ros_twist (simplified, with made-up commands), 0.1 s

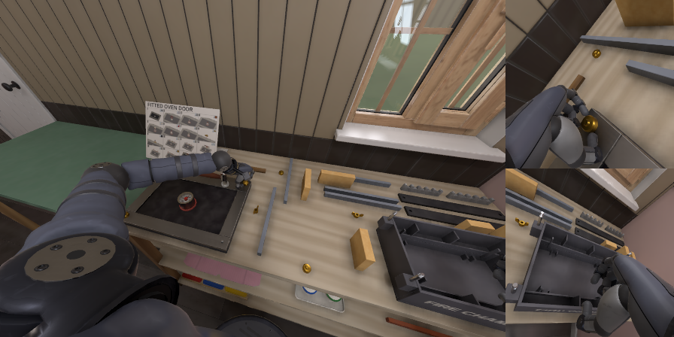R 440 -361 182, 0 0 -100, 99 -16 0, 18, tips 17 24 106, 17 70 107, 7 44 74, -10 40 66, -21 39 60. L 571 314 27, 0 0 -100, -98 19 0, 19, tips 16 -23 107, 17 -69 108, 6 -44 65, -10 -43 58, -22 -41 51. Base. Head 28 42. Camera 124 39 596, 66 35 -67, 47 -88 0

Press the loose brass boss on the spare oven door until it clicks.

right_twist: {linear: {x: 0.000, y: 0.000, z: 0.000}, angular: {x: 0.00, y: 0.00, z: 0.00}}
right_gripper: {position: 0.018}
right_thumb: {thumb_x: 0.000, thumb_y: 0.000, thumb_z: 0.000}
right_index: {index_x: 0.000, index_y: 0.000, index_z: 0.000}
right_middle: {middle_x: 0.000, middle_y: 0.000, middle_z: 0.000}
right_ring: {ring_x: 0.000, ring_y: 0.000, ring_z: 0.000}
right_little: {little_x: 0.000, little_y: 0.000, little_z: 0.000}
left_twist: {linear: {x: 0.000, y: 0.000, z: 0.019}, angular: {x: 0.00, y: 0.00, z: 0.00}}
left_gripper: {position: 0.019}
left_thumb: {thumb_x: 0.000, thumb_y: 0.000, thumb_z: 0.000}
left_index: {index_x: 0.000, index_y: 0.000, index_z: 0.000}
left_middle: {middle_x: 0.000, middle_y: 0.000, middle_z: 0.021}
left_ring: {ring_x: 0.000, ring_y: 0.004, ring_z: 0.010}
left_little: {little_x: 0.001, little_y: 0.001, little_z: 0.014}
cmd_vel: {linear: {x: 0.000, y: 0.000}, angular: {z: 0.00}}
head: {pan: 0.00, tilt: 0.00}
